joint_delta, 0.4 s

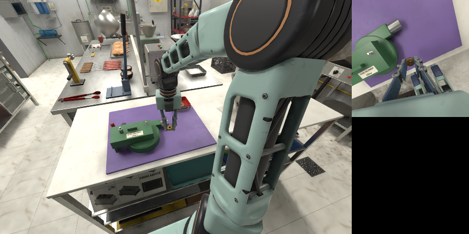R joints 41 14 45 112 -12 58 -157, 442 -8 127, 1 0 -100, -23 -97 0, 23. Torso joints 305. Base. Camera -1 109 588, 71 -24 -66, -31 -95 0

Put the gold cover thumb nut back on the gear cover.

R449545534415465562424478 B500500500
